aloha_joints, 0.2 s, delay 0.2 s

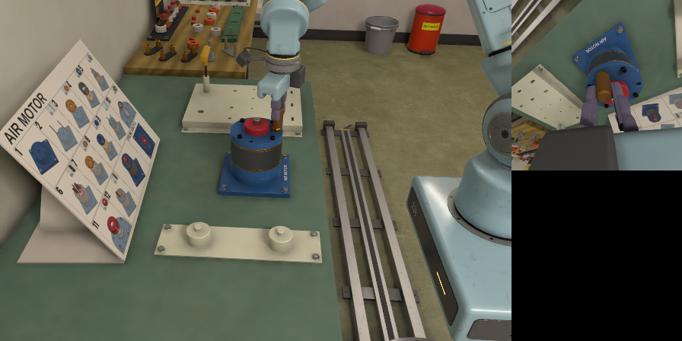R joints 64 37 50 118 -55 52 -163, 448 -201 143, 0 0 -100, 34 94 0, 19. Torso joints 585. Base. Camera 463 624 574, 3 -81 -58, -100 -5 2
[1.121, 0.639, 0.874, 2.055, -0.954, 0.910, -2.843, 0.27, 0.585, 0.000, 0.000, 0.000]

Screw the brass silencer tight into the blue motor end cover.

[1.013, 0.564, 0.712, 2.079, -0.787, 0.819, -2.152, 0.01, 0.585, 0.000, 0.000, 0.000]
